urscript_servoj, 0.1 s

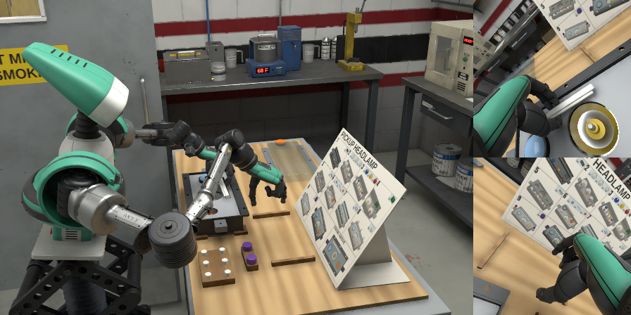R joints 87 46 -63 112 55 -92 59, 549 -141 135, 1 1 -100, 100 -5 1, 46, tips 15 5 125, 15 89 126, 6 44 75, -10 40 66, -21 39 60. L joints 72 45 -60 137 39 -104 73, 443 99 88, 10 3 -99, -99 -4 -10, 18, tips 15 -30 125, 24 -64 125, 6 -63 126, -10 -41 66, -21 -39 60. Torso joints 208. Base. Camera 293 -1270 773, 14 91 -40, 99 -16 -3
servoj([1.5181, 0.8082, -1.0937, 1.9522, 0.9572, -1.6027, 1.0379]) # right
rq_move(132) # right
set_thumb([0.015, 0.005, 0.125]) # right
set_index([0.015, 0.089, 0.126]) # right
set_middle([0.006, 0.044, 0.075]) # right
set_ring([-0.010, 0.040, 0.066]) # right
set_little([-0.021, 0.039, 0.060]) # right
servoj([1.2514, 0.7843, -1.0430, 2.3824, 0.6743, -1.8178, 1.2744]) # left
rq_move(206) # left
set_thumb([0.015, -0.030, 0.125]) # left
set_index([0.024, -0.064, 0.125]) # left
set_middle([0.006, -0.063, 0.126]) # left
set_ring([-0.010, -0.041, 0.066]) # left
set_little([-0.021, -0.039, 0.060]) # left
set_torso([0.208])
set_base([0.000, 0.000, 0.0000])

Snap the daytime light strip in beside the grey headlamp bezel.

servoj([1.5176, 0.8078, -1.0941, 1.9513, 0.9567, -1.6021, 1.0376]) # right
set_ring([-0.010, 0.040, 0.067]) # right
set_little([-0.021, 0.039, 0.059]) # right
servoj([1.2323, 0.7904, -1.0608, 2.3758, 0.6467, -1.7944, 1.2754]) # left
rq_move(207) # left
set_index([0.024, -0.063, 0.125]) # left
set_middle([0.006, -0.063, 0.125]) # left
